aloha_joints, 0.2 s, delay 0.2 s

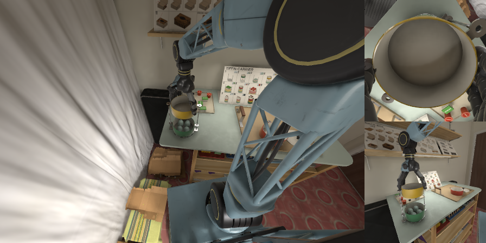R joints 7 4 17 113 -1 64 -18, 558 82 241, 0 0 -100, 88 48 0, 148, tips 0 -87 176, 30 78 180, 0 84 178, -30 78 180. Torso joints 471. Base. Camera 18 189 696, 66 -12 -74, -18 -98 0
[0.125, 0.063, 0.300, 1.967, -0.018, 1.119, -0.319, 0.97, 0.000, -0.087, 0.176, 0.030, 0.078, 0.180, 0.000, 0.084, 0.178, -0.030, 0.078, 0.180, 0.471, 0.000, 0.000, 0.000]

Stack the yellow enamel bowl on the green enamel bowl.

[0.122, 0.079, 0.299, 1.995, -0.024, 1.075, -0.313, 0.87, 0.000, -0.070, 0.181, 0.030, 0.070, 0.182, 0.000, 0.068, 0.182, -0.030, 0.070, 0.181, 0.472, 0.000, 0.000, 0.000]
